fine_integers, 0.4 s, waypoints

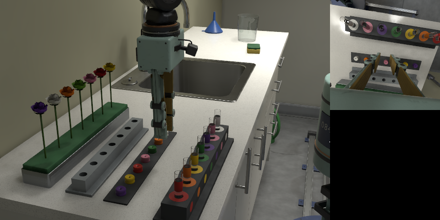R 822 124 111, -3 0 -100, 65 76 -2, 39. Base. Camera 1194 1057 562, -35 -86 -38, -93 37 0
82233,12438,11068,-10804,-29253,166,3858,0,0,0

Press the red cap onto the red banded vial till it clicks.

90068,14314,6236,-10753,-29511,-11,3858,-4,-2,3
